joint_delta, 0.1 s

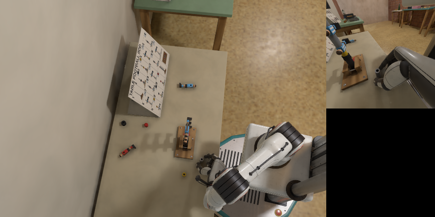R joints -52 60 123 148 -59 73, 352 64 22, 54 -34 -77, -53 -85 0, 20, tips 21 37 177, 21 96 178, 9 62 105, -14 57 94, -31 56 84. Torso joints 589. Base. Camera 404 454 1759, 12 -34 -93, -97 -25 -4

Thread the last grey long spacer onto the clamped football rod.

R501500501497502501495t500506500i500494500m500500501r500500499l501500500 B500500500
